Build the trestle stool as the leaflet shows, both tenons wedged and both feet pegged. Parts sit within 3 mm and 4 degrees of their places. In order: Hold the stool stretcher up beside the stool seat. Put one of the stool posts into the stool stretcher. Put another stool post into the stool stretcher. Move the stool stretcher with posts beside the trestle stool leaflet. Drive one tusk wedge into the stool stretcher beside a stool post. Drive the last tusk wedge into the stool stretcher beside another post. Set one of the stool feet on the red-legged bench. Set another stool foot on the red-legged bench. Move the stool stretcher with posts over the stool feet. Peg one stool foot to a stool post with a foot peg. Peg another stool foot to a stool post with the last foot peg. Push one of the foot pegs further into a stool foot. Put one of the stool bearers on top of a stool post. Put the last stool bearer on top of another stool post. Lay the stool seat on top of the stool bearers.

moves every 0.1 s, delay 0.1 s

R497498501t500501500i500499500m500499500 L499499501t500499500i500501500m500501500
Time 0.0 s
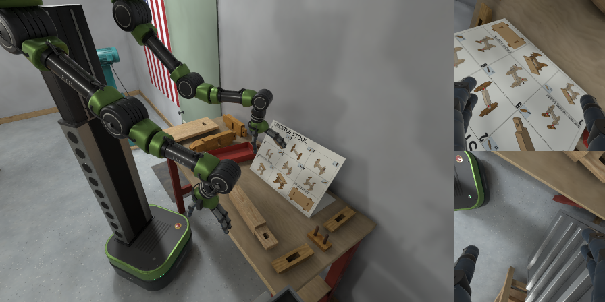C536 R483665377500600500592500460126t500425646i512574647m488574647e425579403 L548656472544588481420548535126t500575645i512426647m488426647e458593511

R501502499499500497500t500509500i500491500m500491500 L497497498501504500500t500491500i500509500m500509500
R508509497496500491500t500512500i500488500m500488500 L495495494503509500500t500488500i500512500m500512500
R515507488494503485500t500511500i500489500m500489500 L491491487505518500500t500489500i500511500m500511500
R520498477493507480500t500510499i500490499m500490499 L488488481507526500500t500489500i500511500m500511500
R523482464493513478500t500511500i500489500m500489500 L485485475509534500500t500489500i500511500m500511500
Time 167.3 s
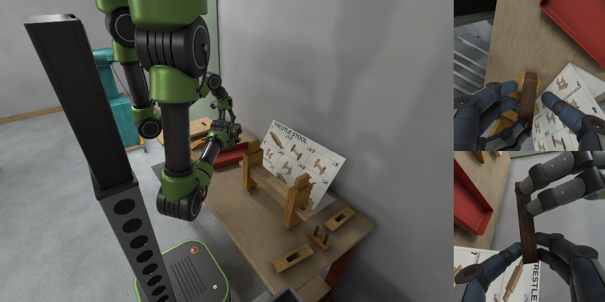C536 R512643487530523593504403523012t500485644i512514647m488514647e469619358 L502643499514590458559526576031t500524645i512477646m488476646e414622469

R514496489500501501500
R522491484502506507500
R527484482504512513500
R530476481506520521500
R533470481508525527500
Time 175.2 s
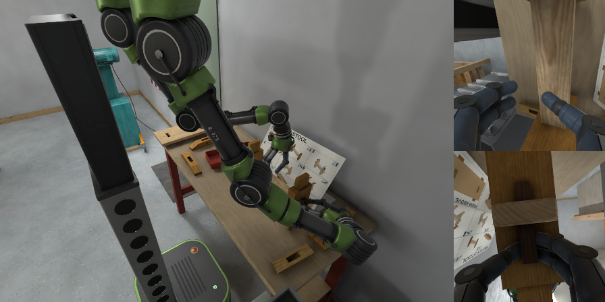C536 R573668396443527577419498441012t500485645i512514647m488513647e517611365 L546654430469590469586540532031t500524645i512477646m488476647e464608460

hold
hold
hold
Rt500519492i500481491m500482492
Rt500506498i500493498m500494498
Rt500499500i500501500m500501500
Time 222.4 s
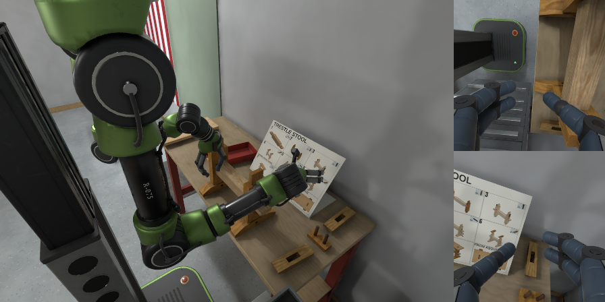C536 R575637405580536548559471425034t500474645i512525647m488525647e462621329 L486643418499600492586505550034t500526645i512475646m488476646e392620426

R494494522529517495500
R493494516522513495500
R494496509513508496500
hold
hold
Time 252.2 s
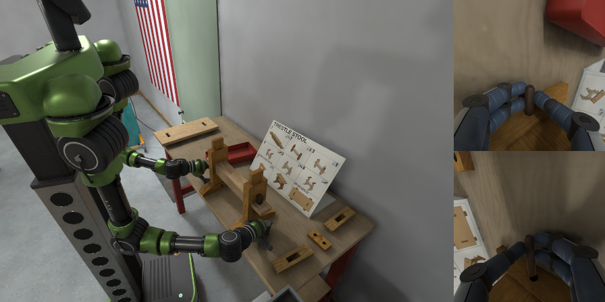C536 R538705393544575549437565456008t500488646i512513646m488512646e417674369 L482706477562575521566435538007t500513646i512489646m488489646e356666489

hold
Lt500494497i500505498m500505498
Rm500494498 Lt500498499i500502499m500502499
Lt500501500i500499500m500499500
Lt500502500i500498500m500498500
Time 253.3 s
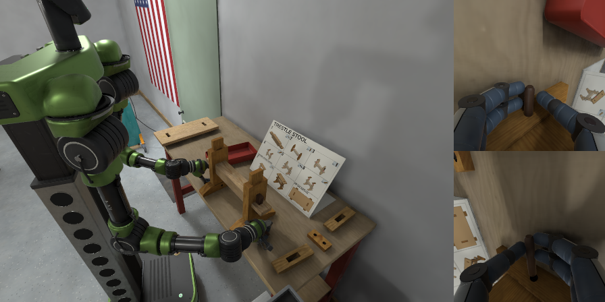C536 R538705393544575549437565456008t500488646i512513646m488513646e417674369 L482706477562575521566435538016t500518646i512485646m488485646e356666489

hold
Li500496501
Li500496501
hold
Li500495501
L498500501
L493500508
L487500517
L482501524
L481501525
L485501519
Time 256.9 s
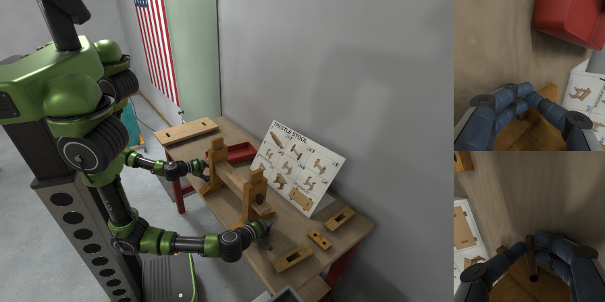C536 R538705393544575549437565456008t500488646i512513646m488513646e417674369 L482704480569568526560427533000t500504643i512496646m488495646e354665490

L500499499
L500499498
hold
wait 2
R497500501500501500500 L492500510m500500499
R496500502 L485499520m500501500
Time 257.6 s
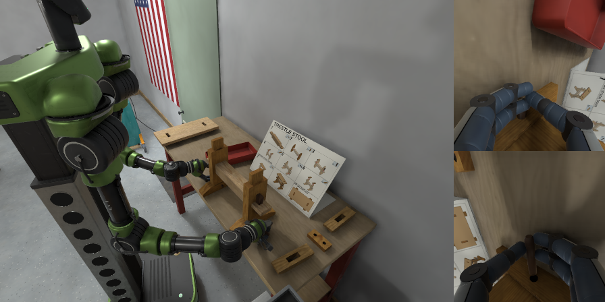C536 R538705393544575549437565456008t500488646i512513646m488513646e417674369 L482704480569568526560427533000t500504643i512496646m488495646e354665490

R496500503 L479499528
R497499502500501499500 L478499529
L484499521
L490500511
hold
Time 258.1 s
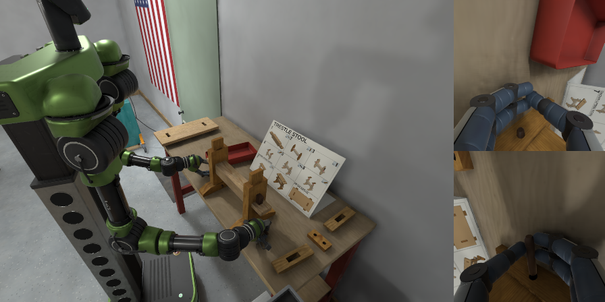C536 R537705394545575548437565457008t500488646i512513646m488513646e415674369 L476704489569568526560427533000t500504644i512496646m488496646e345661485

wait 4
R499500500
hold
Rt500507497i500494497m500494497 Li500501500
R499500500
hold
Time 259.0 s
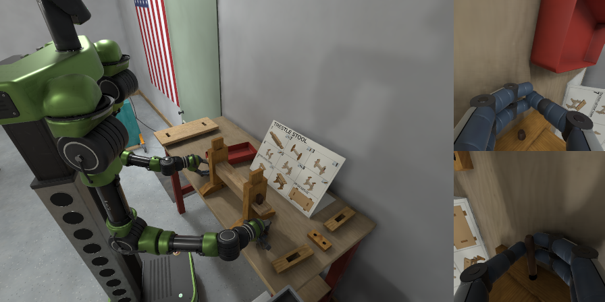C536 R537705394545575548437565457007t500488646i512513646m488513646e415674369 L476704489569568526560427533000t500504644i512496646m488496646e344660484

hold
R499500500
R499500501501499500500
R498500503
R497499504
R495499506
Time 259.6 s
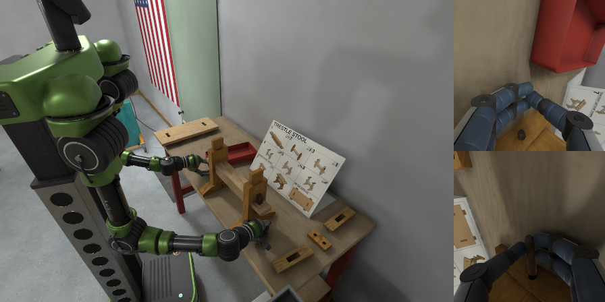C536 R537705394545575549437565457007t500488645i512513646m488513646e415674369 L476704489569568526560427533000t500504644i512496646m488496646e344660484

R494499507
R494500507
R495500507
R496500505
hold
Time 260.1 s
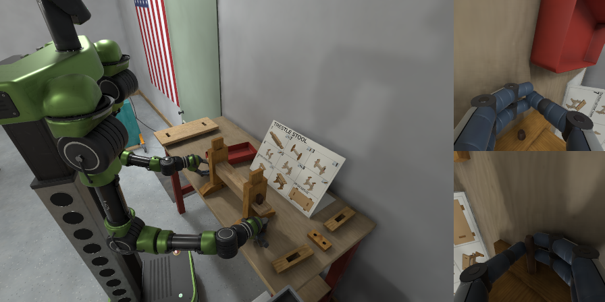C536 R535705397545575549437565457007t500488645i512513646m488513646e413674369 L476704489569568526560427533000t500504644i512496646m488496646e344660484

Lt500499501
hold
hold
Lt500499500
Li500502499
Li500501500
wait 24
R497499503500500501500
R495499505501499501500
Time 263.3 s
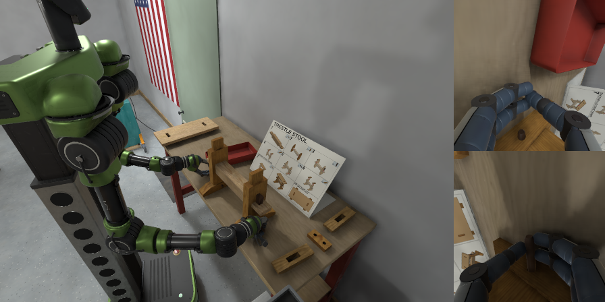C536 R534706398544575549437565457007t500488645i512513646m488513646e413674369 L476704489569568526560427533000t500504645i512496647m488496646e344660484

R494499508
R494499508502499501500
R495499506501499501500
hold
hold
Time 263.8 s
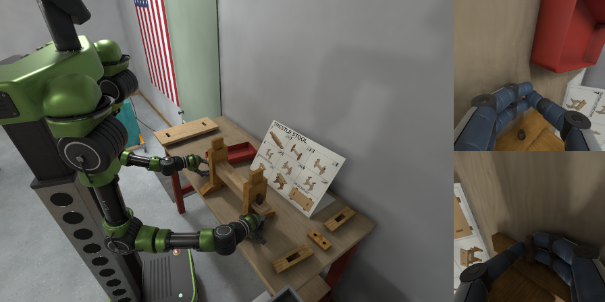C536 R533705400543575551437565457007t500488645i512513646m488513646e412674369 L476704489569568526560427533000t500504645i512496647m488496646e344660484

hold
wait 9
Rt500508497i500495499m500495499
hold
hold
hold
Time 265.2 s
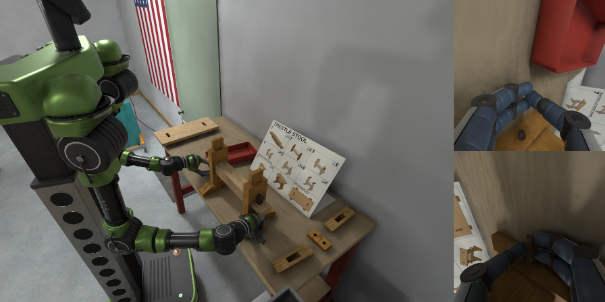C536 R533705400543575551437565457008t500489645i512513646m488513646e412674369 L476704489569568526560427533000t500504645i512496647m488496646e344660484

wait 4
Rt500505498i500495499m500496499
Rt500502500i500499500m500499500
Rt500499500i500501500m500501500
Rt500498500i500502500m500502500
Rt500497500i500504500m500504500
Rt500496500i500504500m500504500
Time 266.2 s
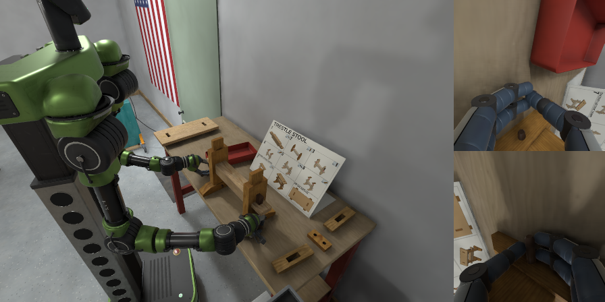C536 R533705400543575551437565457011t500487646i512515647m488515647e412674369 L476704489569568526560427533000t500504645i512496647m488496646e344660484

Rt500496500i500503500m500503500
Rt500496500i500501500m500501500
hold
hold
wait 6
R506499491
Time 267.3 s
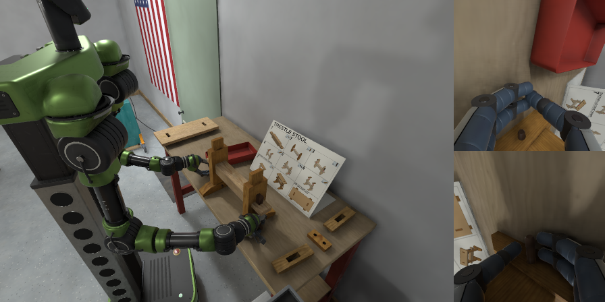C536 R533705400543575551437565457019t500481646i512517647m488518647e412674369 L476704489569568526560427533000t500504645i512496647m488496646e344660484

R512499483
R517499476
R517499475
R512499481
hold
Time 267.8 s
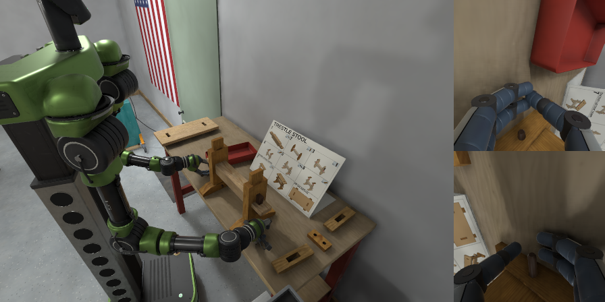C536 R537705393543575551437565457019t500481646i512518647m488518647e416674369 L476704489569568526560427533000t500504645i512496647m488496646e344660484

Lt500500499
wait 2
Lt500499500i500501499m500502499
R500499500501500499500t500505500i500496500m500496500
R502498502504500495500t500506500i500495500m500495500
R503497503506500492500i500495500m500495500
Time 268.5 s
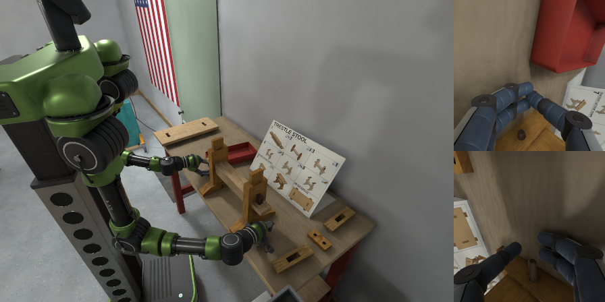C536 R538705392543574551437565458016t500483646i512516647m488517647e418674369 L476704489569568526560427533000t500504644i512496646m488496646e344660484

R503497503506500492500t500506500i500494500m500495500
R501498502t500506500i500495500m500495500
R499499502t500506500i500494500m500495500
R497499503t500505500i500494500m500495500
R496500505i500495500m500494500
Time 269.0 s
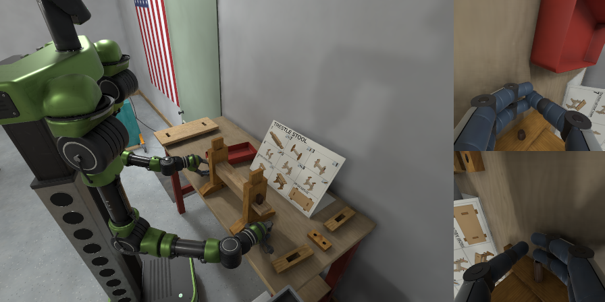C536 R539704393548568555443572461000t500492646i512509647m488509647e417674369 L476704489569568526560427533000t500504644i512496646m488496646e344660484

R495499507t500504498i500497499m500497499
R494499508t500512494i500491496m500491496
R493499509t500517491i500487494m500488494
R493500509t500522487i500482491m500483491
R493500509t500514492i500488494m500488494
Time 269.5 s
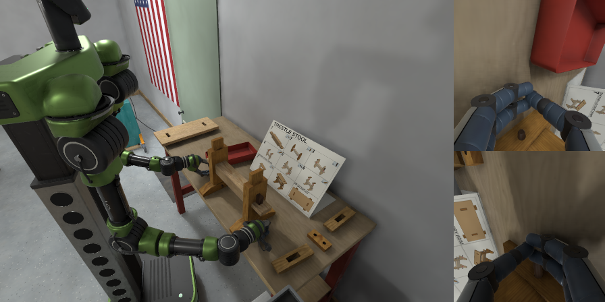C536 R538704395549568555443572461000t500498644i512504646m488504646e415674369 L476704489569568526560427533000t500504644i512496646m488496646e344660484

R493500509t500506497i500494497m500495498
R493499508t500499500i500499499m500499500
R495499506t500498501i500501500m500501501
R496499505t500499500m500501500
hold
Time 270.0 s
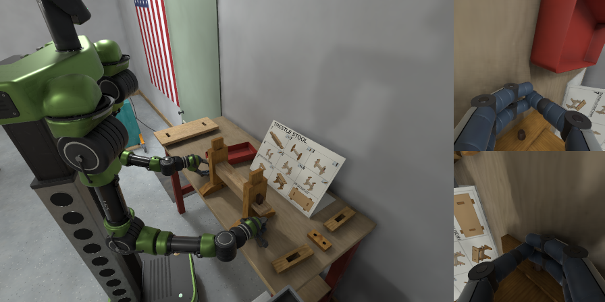C536 R535704399549568555443572461000t500497644i512505646m488505646e412674369 L476704489569568526560427533000t500504644i512496646m488496646e344660484

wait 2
Lm500501500
hold
Rm500499500
R500500498 L498498500
R506500491t500490502i500509502m500509502 L490492501
R512499481t500473503i500519502m500519502 L480483501
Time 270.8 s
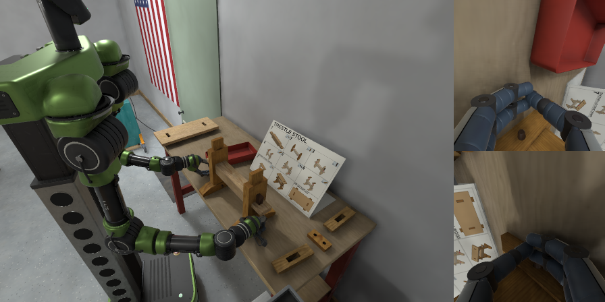C536 R535704400548568555443572461000t500497644i512505646m488505646e412674369 L476704489569568526560427533000t500504644i512496646m488496646e344660484

R517496469t500463501i500531501m500533501 L471470501501499499500
R519490461499500499500t500469500m500526500 L466463501503498499500
R519478460495496498500i500522499m500522499 L468476502504497499500
R520466463489491495500i500517499m500511499 L474495502504497500500
R528458472481484492500i500509499m500506499 L483506502503497500500
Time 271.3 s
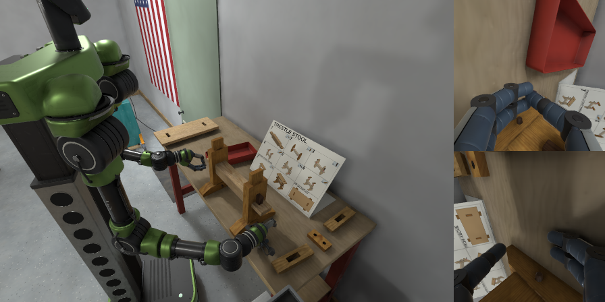C536 R541702389549568555444572460059t500459646i512534647m488536648e419674369 L466694490569567528559426533000t500504644i512496646m488496646e335654491

R537457480475479490500i500503499
R545461486471475488500
R548467488469474487500
R549475489469473487500
R549482490469473487500
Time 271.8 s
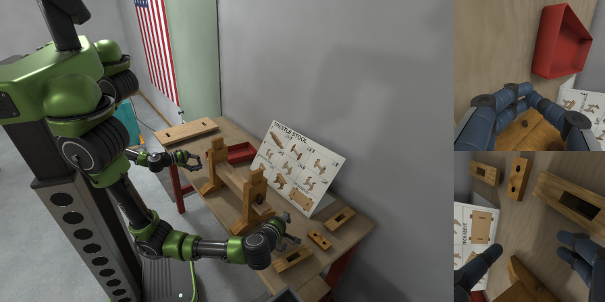C536 R557686379544579542472557423068t500457646i512542646m488542647e448670362 L461696491568566532558425532000t500504644i512496646m488496646e335652497

R549491490469472487500
R548499491469473486500
R545507491470474487500
R541513492472476488500
R533514493477480490500
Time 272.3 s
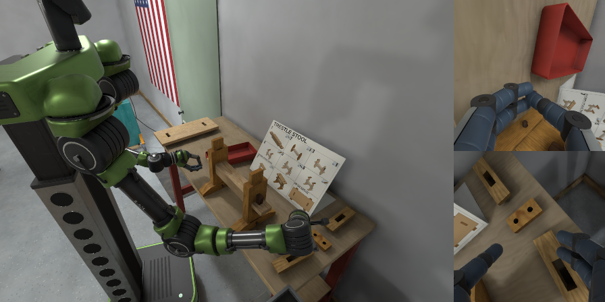C536 R576685374546586523511520403068t500457646i512542646m488542647e471659360 L462696491568566532558425532000t500504644i512496646m488496646e335652497

R525513496483485493500
R515508497489491495500
hold
hold
R500499500499499500500
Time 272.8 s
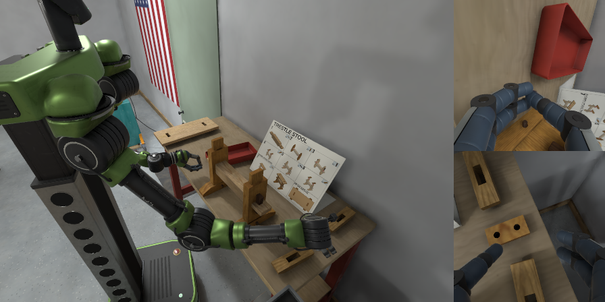C536 R584689372549586514528500404068t500457646i512542646m488542647e477655360 L462696491568566532558425532000t500504644i512496646m488496646e335652497

hold
hold
B500499501
B501492508
B504479521
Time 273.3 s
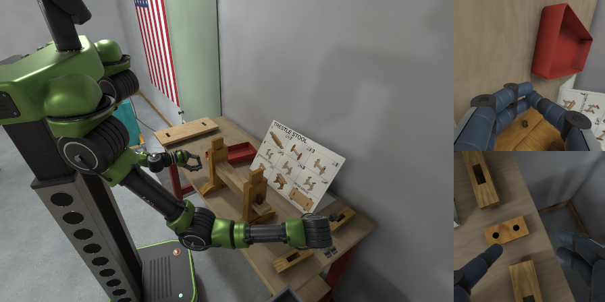C536 R584689372549586514529499404068t500457646i512542646m488542647e477654360 L461696491568566532558425532000t500504644i512496646m488496646e335652497

B507465535
B509454546
B511446554
B512443558
B511445556
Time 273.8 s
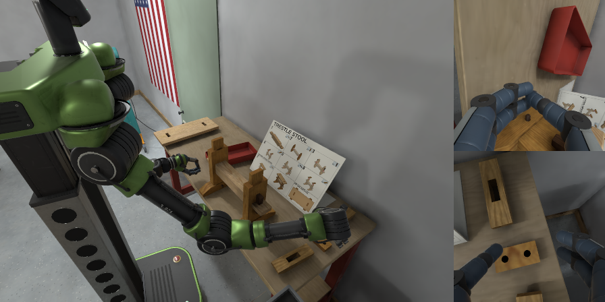C536 R600689383546586522544499410068t500457646i512542646m488542647e499654354 L460696481562566542552425541000t500504644i512496646m488496646e334652463

B510451551
B508460541
B505473528
B502487513
hold
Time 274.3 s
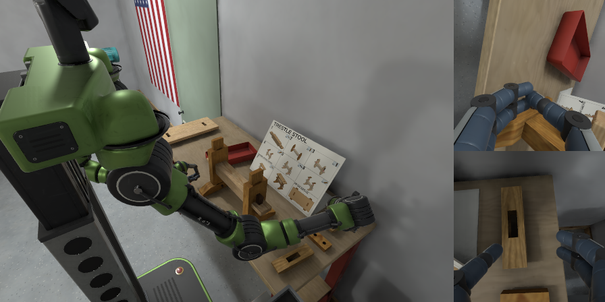C536 R613690396542586528557499418068t500457646i512542646m488542647e514654353 L460696472555566551545425548000t500504644i512496646m488496646e337652439

hold
hold
hold
hold
hold
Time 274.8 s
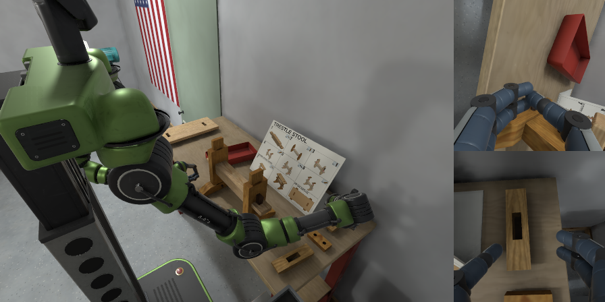C536 R612689398543586528557499418068t500457646i512542646m488542647e515654353 L459696473555566551545425549000t500504644i512496646m488496646e337652439

hold
hold
hold
hold
hold
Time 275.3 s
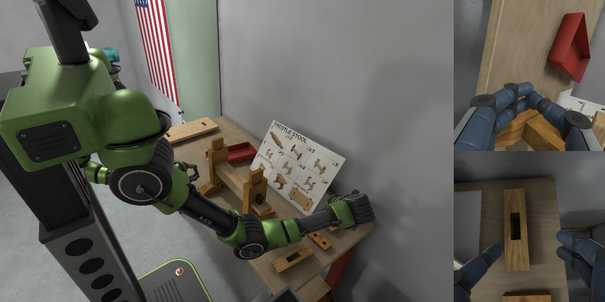C536 R613689397543586528557499418068t500457646i512542646m488542647e515654353 L459696473555566551545425549000t500504644i512496646m488496646e337652439

R509494504501504498500
R516490509503508497500
R510494512502507498500
R498502513501503500500
R487510514499498502500
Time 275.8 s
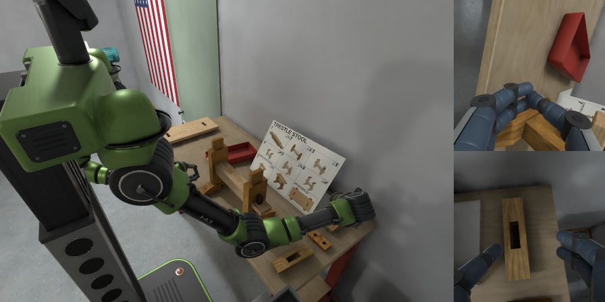C536 R616688399546585528553499415068t500457646i512542646m488542647e516653354 L459696472555566551545425549000t500504644i512496646m488496646e337652439

R482514514498494503500
R484511510
R490507506 Lt500500499
hold
hold
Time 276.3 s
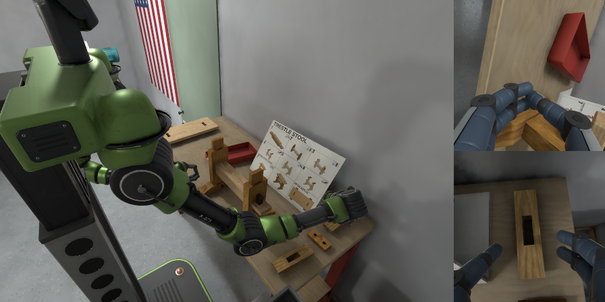C536 R611692404542586528556500417068t500457646i512542646m488542647e514654356 L459696473555566551545425549000t500504644i512496646m488496646e337652439

hold
Lt500499500m500501499
R500500500t500504500i500496500m500496500
R503506502t500505500i500495500m500495500
R507514504i500495500m500495500
R509521507t500503499
R510524508500500501500t500512498i500491499m500491499
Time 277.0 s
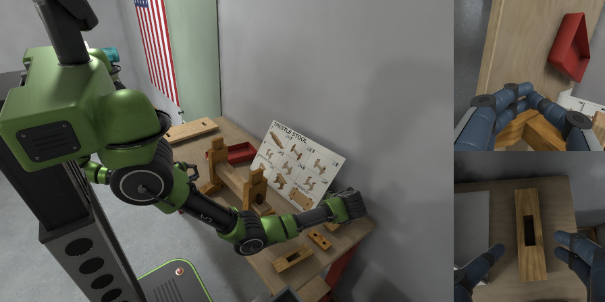C536 R612694405542586528556500417060t500461646i512538646m488538647e515654356 L459696473555566551545425549000t500504644i512496646m488496646e337652439

R510523508t500504499i500497500m500497499
R510521507t500499500i500500501m500500501
R508519506t500495501i500503501m500503501
R507516506
R504511504
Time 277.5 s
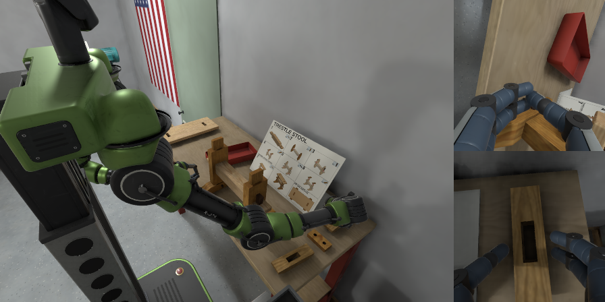C536 R617703408541587528556500417054t500465645i512535647m488535647e520649358 L459696473555566551545425549000t500504644i512496646m488496646e337652439

hold
hold
hold
hold
Rt500504500i500496500m500495500
Rt500505500i500495500
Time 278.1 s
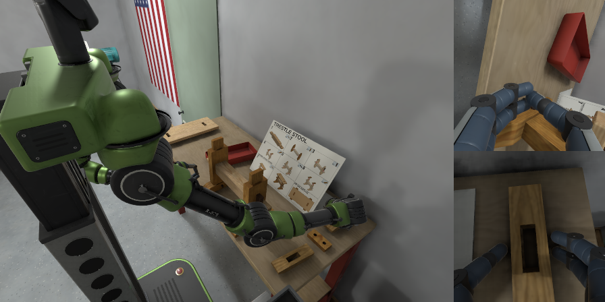C536 R618706409541587528556500417055t500463645i512536647m488535647e521648359 L459696473555566551545425549000t500504644i512496646m488496646e337652439

Rt500505500i500495500m500494500
Rt500505500i500495500m500494500
Rt500505500i500494500m500494500
Rt500505500i500494500m500494500
Rt500501500i500498500m500500499
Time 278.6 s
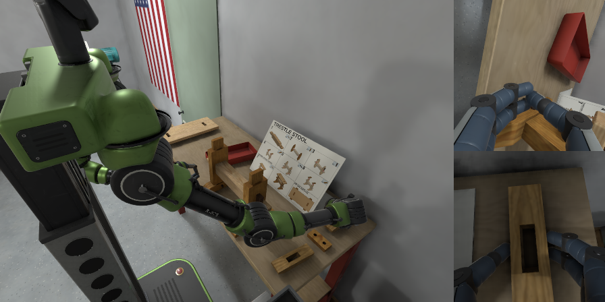C536 R618706409541587528556500417041t500470646i512528647m488528647e521648359 L459696473555566551545425549000t500504644i512496646m488496646e337652439

Rt500511497i500492498m500491497
Rt500522493i500484495m500483495
Rt500530488i500477492m500476492
hold
Ri500477492m500476492
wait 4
R500498499
hold
hold
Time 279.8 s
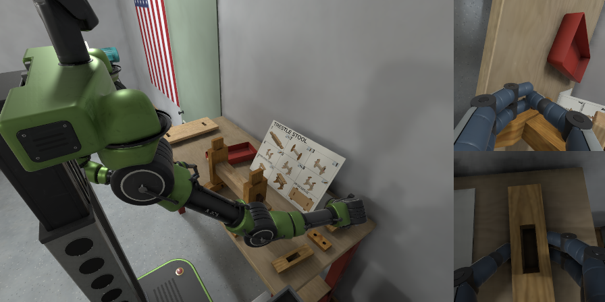C536 R618706409541587528556500417038t500473645i512527647m488527646e521648359 L459696473555566551545425549000t500504644i512496646m488496646e337652439

R499498500
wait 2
R499497500 L499498500
R499494500e500495500 L499495499e500496499
R499488499e500489500 L499489499t500499500e501490500
R499481499e500481500 L499482499e501482500
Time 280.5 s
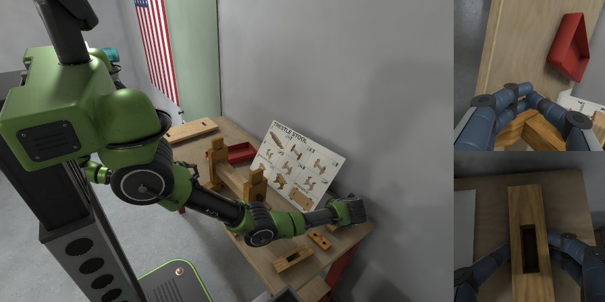C536 R618705409541587528556500417038t500473645i512527647m488527646e522647359 L459695473555566551545425549000t500504644i512496646m488496646e337651439

R499474499e500475500 L499475500e501476499
R499468500e500472500 L499469500e500472499
R499464500e500471500 L499465500e500471499
R499465500e500471500 L499467499e500471499
R499468500e500471500 L499469499e500471499
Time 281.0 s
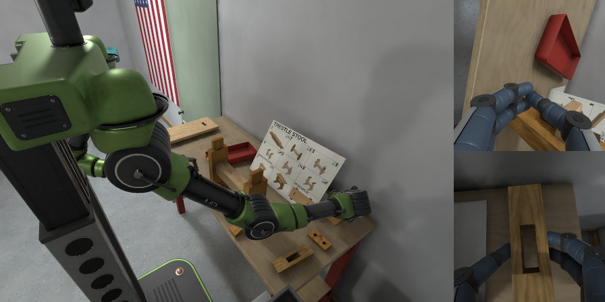C536 R618694409541587528556500417038t500473645i512527647m488527646e521639358 L459685473555566551545425549000t500504644i512496646m488496646e337642439

R499470499e500471500 L499470499e500472499
R499470499e500471500 L499470500e500472499
R499471499e500471500 L499472500e501472499
R499470500e500471500 L499471500e501472499
R499471500e501471500 L499472499e501472500
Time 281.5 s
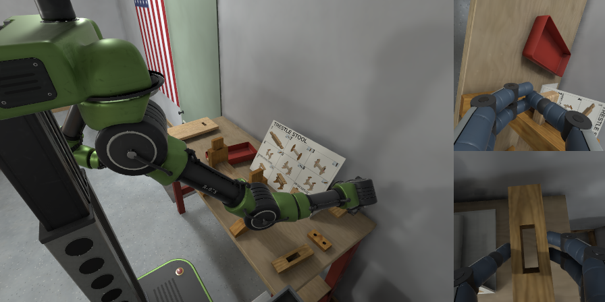C536 R618683409541587528556500417038t500473645i512527647m488527646e521628358 L459673473555566551545425549000t500504644i512496646m488496646e337631439

R499470500e501471500 L499471499e501472500
R499470500e500471500 L499471499e500472499
R499471499e500471500 L499472500e501472499
R498470499e500471500 L499471500e501472499
R498470499e500471500 L499471500e501472499
